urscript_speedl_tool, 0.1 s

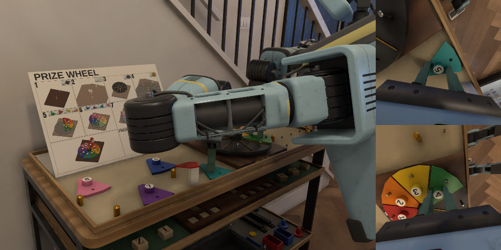R 236 340 998, 1 100 0, 63 0 -77, 24. L 76 378 828, 0 100 0, -9 0 -100, 40. Base. Camera 408, 1 30 95, 100 -2 0

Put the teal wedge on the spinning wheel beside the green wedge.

speedl(in_tool([0.000, 0.000, 0.000, 0.00, 0.00, 0.00]), a=5) # right
rq_move(225) # right
speedl(in_tool([0.000, 0.000, 0.000, 0.00, 0.00, 0.00]), a=5) # left
rq_move(217) # left
set_base([0.000, 0.000, 0.00])
